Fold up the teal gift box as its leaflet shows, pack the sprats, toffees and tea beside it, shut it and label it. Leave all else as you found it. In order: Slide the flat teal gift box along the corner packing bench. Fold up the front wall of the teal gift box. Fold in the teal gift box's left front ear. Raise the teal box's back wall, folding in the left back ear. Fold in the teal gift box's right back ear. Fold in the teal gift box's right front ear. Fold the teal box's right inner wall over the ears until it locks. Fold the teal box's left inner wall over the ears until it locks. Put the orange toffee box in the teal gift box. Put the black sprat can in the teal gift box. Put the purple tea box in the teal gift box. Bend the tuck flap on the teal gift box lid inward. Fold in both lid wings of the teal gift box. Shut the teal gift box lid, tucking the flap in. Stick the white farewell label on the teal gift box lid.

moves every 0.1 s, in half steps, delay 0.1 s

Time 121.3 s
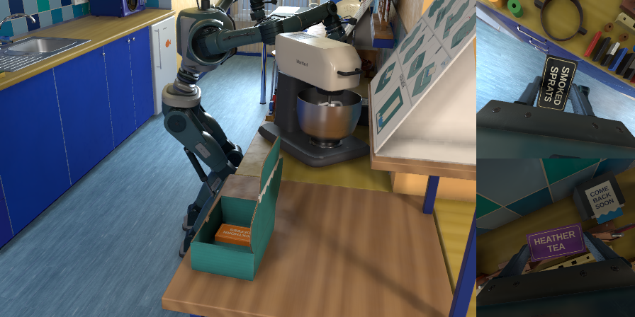C525 R605618732541590483462500408103e527581692 L531616854527596500503500400056e489574922

R394500521502482507500
R394502521501482506500e457500461
R396500523501482506500e458500466
R394502524502482507500e462500471
R396504525502482507500e465502473
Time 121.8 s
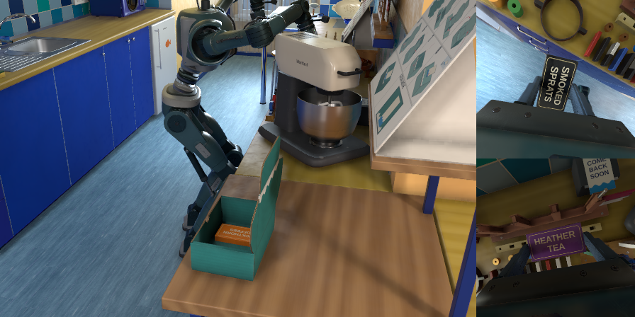C525 R577617738540591490477500403103e516581681 L531616854527596500503500400056e489574922

R396506525502480507500e470502480
R396508528501480508500e474500484
R395508530501480508500e479498488
R400506529501480508500e482496490
R418504523502484507500
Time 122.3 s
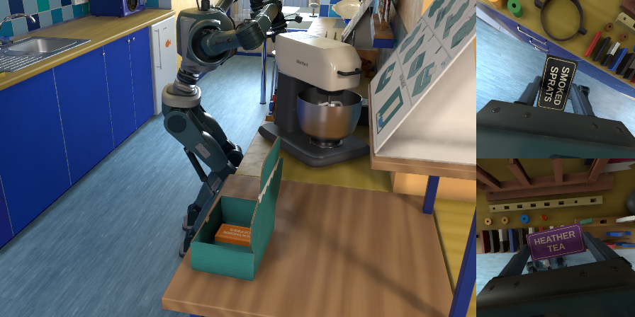C525 R549619744536593498495500400103e508581675 L531616854527596500503500400056e489574922

R442504517501488506500
R470504509
R489502504
hold
hold
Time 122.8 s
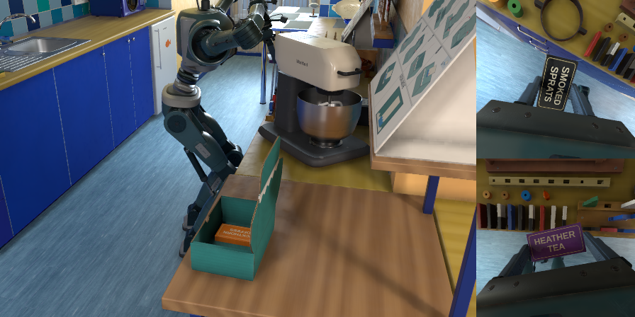C525 R535620748533594501503500400103e506580674 L531616854528596500503500400056e489574922

hold
B499497499
B498493496
B497488494
B496484491
B495479489
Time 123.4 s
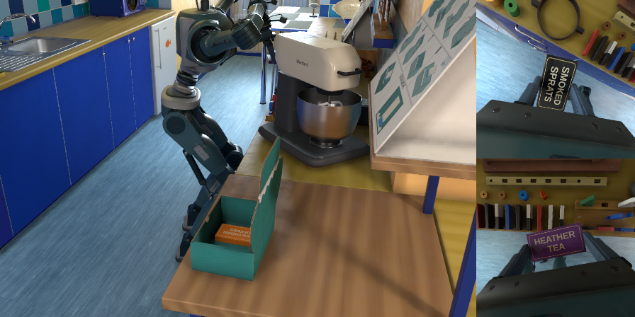C525 R534619744533594500502500400103e504580671 L531616850528596500502499400056e490574919

B493475487
B492471486
B492469484
R500500500 B491466482
B490464481
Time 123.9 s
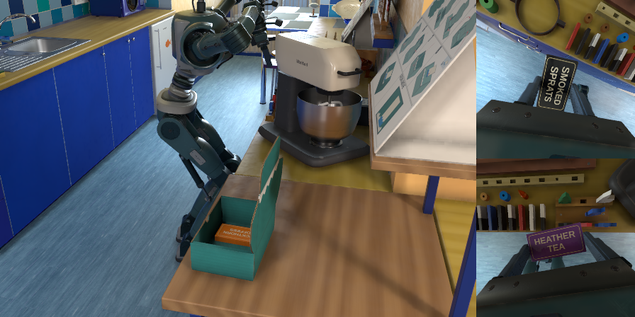C525 R528619727533594499497500400103e495580655 L531616832528596499497500400056e492574903

B490463481
B490463480
B490463480
B490464481
B490466482
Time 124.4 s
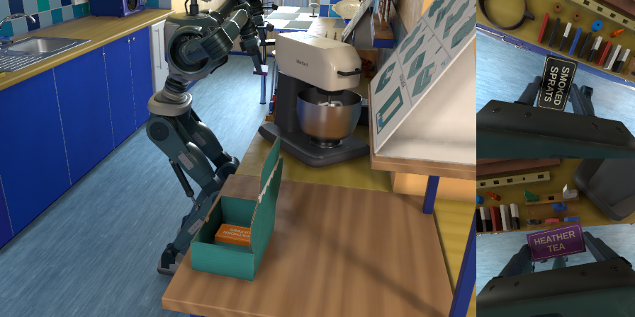C525 R518619701533595496490500400103e479580632 L528616807527596497490500401056e495574880

B491467483
B492470484
B493473486
B494477488
B495480490
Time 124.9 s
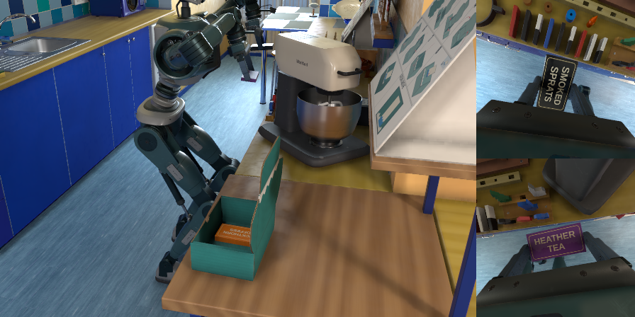C525 R508620680532594495484500401103e465580614 L524616785527596495484500401056e496574860

B496484492
B497489494
hold
B500499499
B500499500
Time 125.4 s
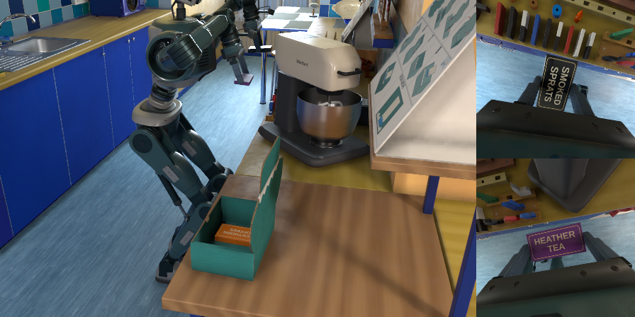C525 R503620671532594494481500402103e458580606 L522616775527596495481500402056e496574852

B500497500
B500495500
B500494500
B500493500
B499491500
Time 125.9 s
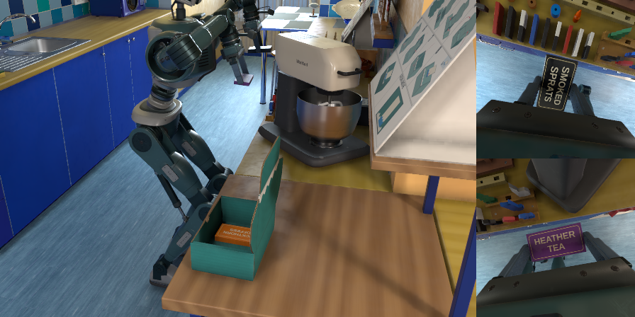C525 R503619670532594494481500402103e458580605 L522616774527596494481500402056e496574850

B499490500
B500489500
B500487500
B499485500
B499484499
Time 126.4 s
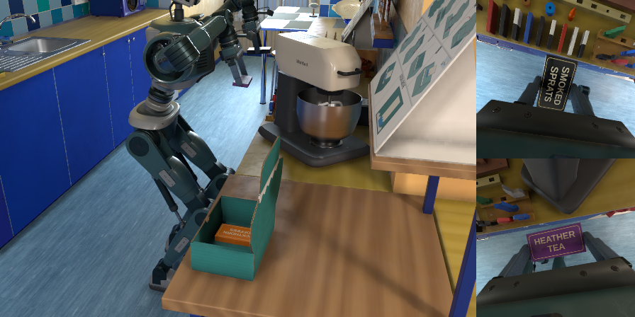C525 R502619665532594494481500402103e456580599 L521616769527596494481499402056e495574845

B499483499
B500482500
B500481500
B499480500
B499478500
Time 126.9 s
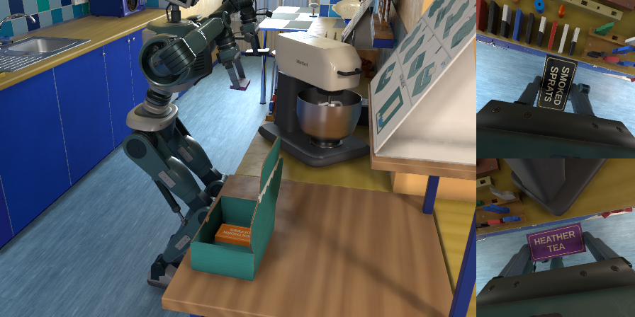C525 R499619655532594494481500402103e454580590 L519616759527596494481500402056e493574835

B499476500
B499475499
B499474499
B499473499
B499472500
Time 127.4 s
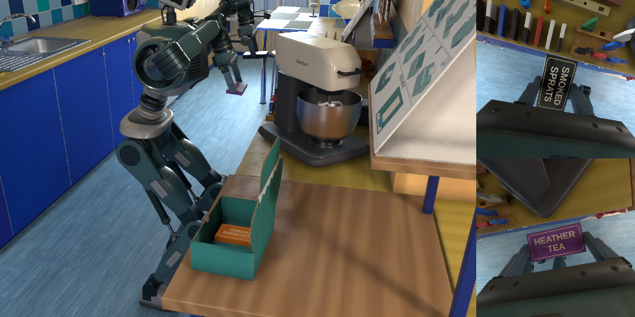C525 R496619643532594494481500402103e451580578 L516616746527596494481500402056e490574823

B499471500
B499470500
B499469499
B499468499
B499467499
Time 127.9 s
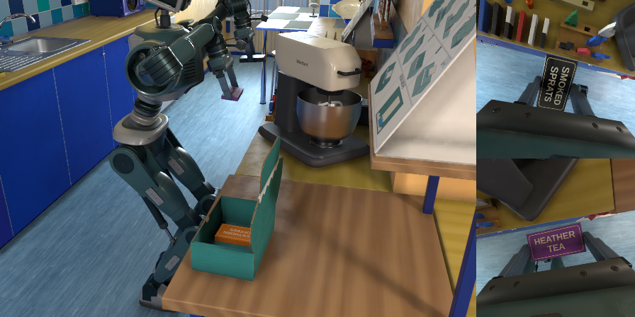C525 R493619627532594493481500402103e447580562 L513616731527596494481500402056e487574807

B499466500
B499465500
B499465500
B499464499
B499463499
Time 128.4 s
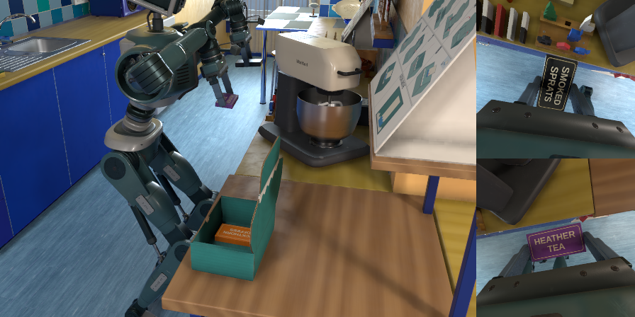C525 R489619609532594493481500402103e443580544 L509616713527596494480500402056e483574789

B498462499
B498462500
B499461500
B499461499
B499460499
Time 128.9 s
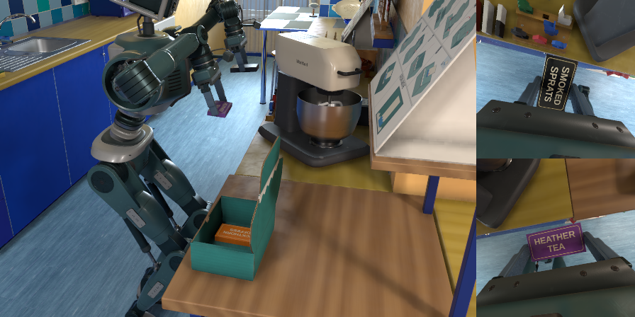C525 R484619589532594493480500402103e438580524 L504616692527596494480500402056e479574769

B498460499
B498460500
B499459500
B499459499
B499459499
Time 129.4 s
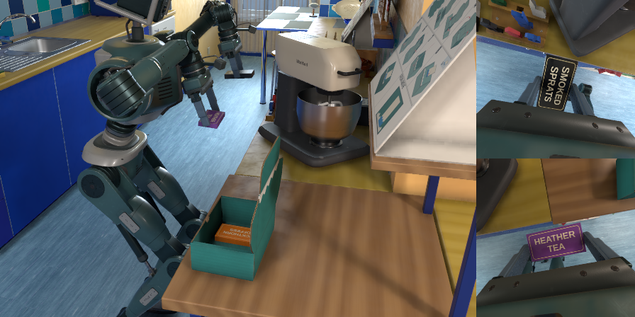C525 R479619567532594493480500402103e433580503 L499616671527596494480500402056e474574748

B498458499
B498458500
B498458499
B499458499
B499459499
